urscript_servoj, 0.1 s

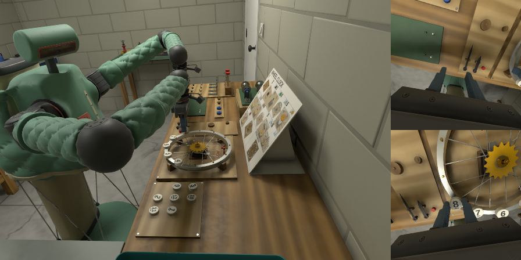R joints 104 36 -95 122 -79 87 -96, 601 -39 72, 0 0 -100, 2 -100 0, 29. L joints 116 51 -101 129 108 -88 77, 572 167 129, 0 0 -100, 2 -100 0, 45. Torso joints 511. Base. Camera 779 -947 559, -13 87 -48, 99 10 -8
servoj([1.8208, 0.6364, -1.6524, 2.1366, -1.3711, 1.5200, -1.6749]) # right
rq_move(188) # right
servoj([2.0309, 0.8906, -1.7589, 2.2446, 1.8927, -1.5312, 1.3397]) # left
rq_move(150) # left
set_torso([0.511])
set_base([0.000, 0.000, 0.0000])

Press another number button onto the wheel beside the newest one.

servoj([1.8202, 0.6410, -1.6524, 2.1390, -1.3720, 1.5204, -1.6770]) # right
rq_move(211) # right
